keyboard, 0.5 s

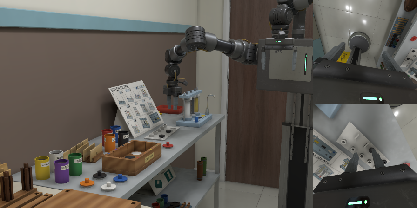R 89 384 2108, 1 100 0, 61 0 -79, 40. L 512 121 1604, 0 100 0, -90 0 44, 110. Base. Camera 528, 0 17 99, 100 0 0

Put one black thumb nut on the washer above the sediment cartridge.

R> a21 f77 s44 q10
